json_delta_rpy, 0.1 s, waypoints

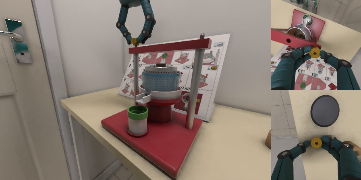R 439 -190 22, 0 -1 -100, 14 99 -1, 31, tips 0 -24 145, 12 24 146, -12 23 146. L 445 242 241, 0 -3 -100, -16 99 -2, 20, tips 0 18 144, 12 -19 146, -12 -19 146. Base. Head 34 15. Camera 169 53 173, 80 55 -26, 56 -83 0

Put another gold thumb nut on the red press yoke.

{"right": {"position": {"x": 0.4, "y": 0.3, "z": -0.1}, "rotation": {"roll": -0.2, "pitch": 0.3, "yaw": 0.5}, "grip": 0.05, "thumb": {"thumb_x": 0.0, "thumb_y": 18.0, "thumb_z": -5.5}, "index": {"index_x": 0.0, "index_y": -14.6, "index_z": -3.4}, "middle": {"middle_x": 0.0, "middle_y": -14.7, "middle_z": -3.4}}, "left": {"position": {"x": -0.1, "y": 0.1, "z": -3.2}, "rotation": {"roll": -0.3, "pitch": 0.3, "yaw": -19.0}, "grip": 0.04, "thumb": {"thumb_x": 0.0, "thumb_y": -22.3, "thumb_z": -10.6}, "index": {"index_x": 0.0, "index_y": 19.8, "index_z": -7.9}, "middle": {"middle_x": 0.0, "middle_y": 17.8, "middle_z": -6.9}}, "base": {"forward": 0.0, "left": 0.4, "turn_left": 0.0}, "head": {"pan": -0.2, "tilt": 0.0}}
